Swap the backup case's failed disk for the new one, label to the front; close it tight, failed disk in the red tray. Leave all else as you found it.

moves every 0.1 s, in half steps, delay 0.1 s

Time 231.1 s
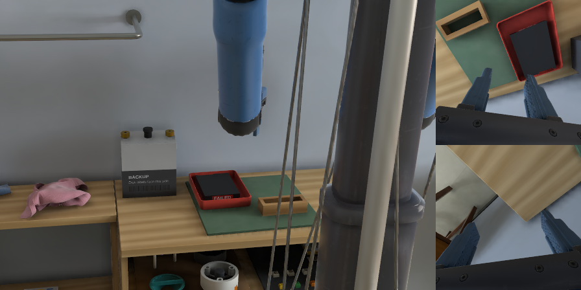C522 R617657681500599510407496537094e619616597 L525656659500600500406500533050e517616582

hold
hold
hold
hold
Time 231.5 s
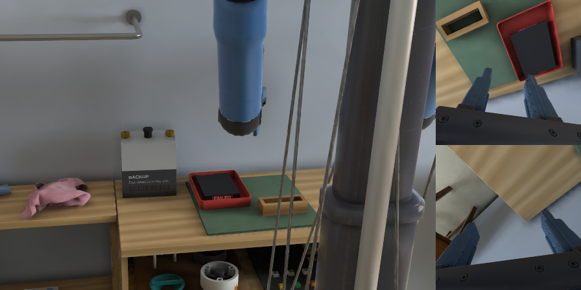C522 R617657681499599510407496537094e619616597 L525656659500600500406500533050e517616582

hold
hold
hold
hold
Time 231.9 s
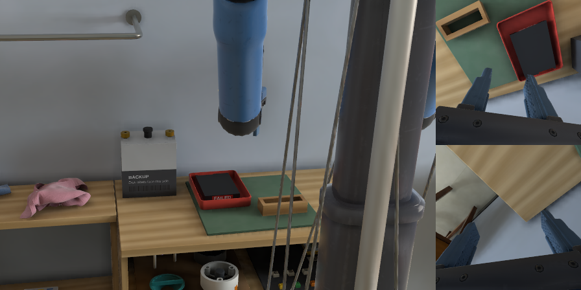C522 R617657681499599510407496537094e619616597 L525656659500600500406500533050e517616582

done
